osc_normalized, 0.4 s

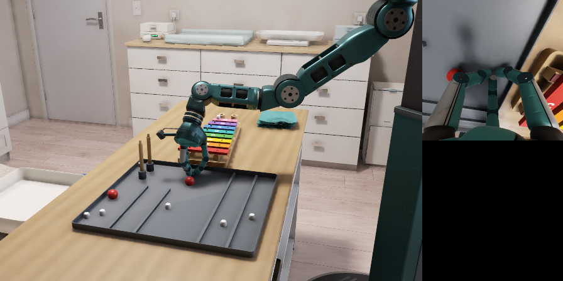R 339 503 799, 0 0 -100, 50 -87 0, 11, tips 0 -12 152, 13 8 152, -12 7 152. Base. Camera -761 1054 1366, 81 -46 -35, -49 -87 0

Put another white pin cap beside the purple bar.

[0.067, -0.053, 0.203, -0.001, 0.000, -0.068, 1.00, 0.000, 0.000, 0.000, 0.000, 0.000, 0.000, 0.000, 0.000, 0.000, 0.000, 0.000, 0.000]
